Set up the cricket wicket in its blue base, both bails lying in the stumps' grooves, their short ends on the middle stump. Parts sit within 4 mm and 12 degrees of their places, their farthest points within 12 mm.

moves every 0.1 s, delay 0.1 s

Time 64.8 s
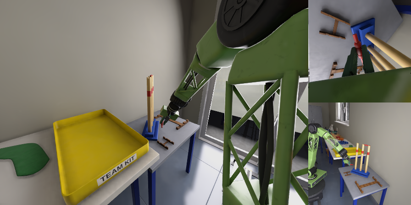C519 R514595410461588529408461495014e546476296 E500519

R497460501513466493500
R497460501513465493500
R497460502513465493500
R497460502514466494500
R497460502515466494500
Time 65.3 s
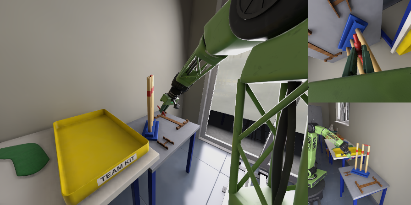C519 R512572410456587523429483432014e547475289 E500519

R497460502515466494500
R497460502515466495500
R497460502515466495500
R497460501515466496500
R497460502516466496500
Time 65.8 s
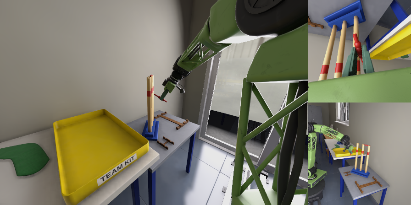C519 R511550411452586518484512402014e548474286 E500519

R497460502516466497500
R497460502517466497500
R497461502517466497500
R497460502517466498500
R496461504517467499500
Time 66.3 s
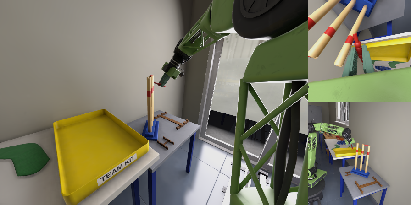C519 R509526412448584512551542425014e548475289 E500519

R492462508518467499500
R486467514518467499500
R478480525517468500500
R472492534516472501500
R470503538511481501500
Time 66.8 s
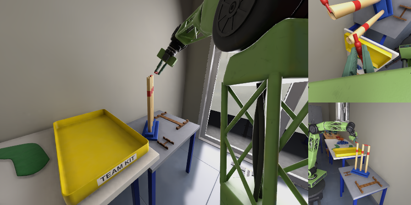C519 R502512420444583507580556477014e547477300 E500519

R473507534506490501500
R479508526
R487505516
R494502508
hold
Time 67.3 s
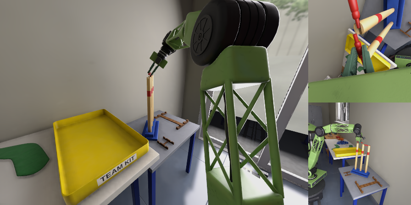C519 R491515434442582506581558492014e542483318 E500519

hold
hold
R500504500
R500508500500500499500
R500510500
R500509500
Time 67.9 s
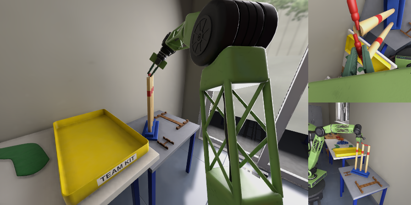C519 R491516434443582506581557492014e542483318 E500519

R500507500
R500506500
hold
R500501500
hold
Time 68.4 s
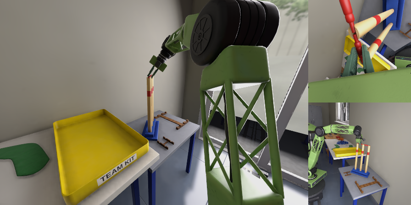C519 R491520434443582506582557492014e542483317 E500519

hold
R500500500500500500518
hold
hold
hold
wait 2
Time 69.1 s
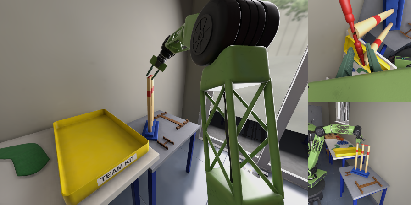C519 R491520434443582506582557492032e542483317 E500519

R502497500
R506492499
R512484499
R518474498
R522468498
R524466498
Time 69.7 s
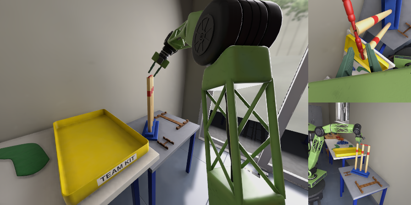C519 R496513434443582506582557492032e544483317 E500519

R520472499
R515480499
R508488499
hold
hold
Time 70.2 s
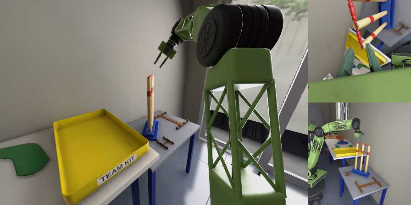C519 R505500433443582506582557492032e547484320 E500519

hold
hold
hold
hold
hold
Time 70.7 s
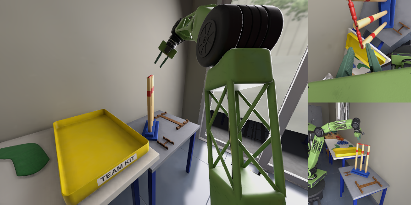C519 R505500433443582506582557492032e547484320 E500519

hold
hold
hold
hold
hold
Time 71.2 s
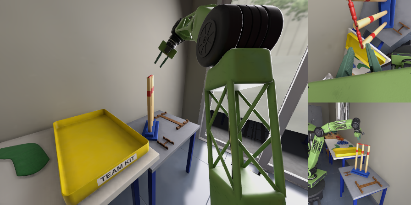C519 R505500433443582506582557492032e547484320 E500519

done
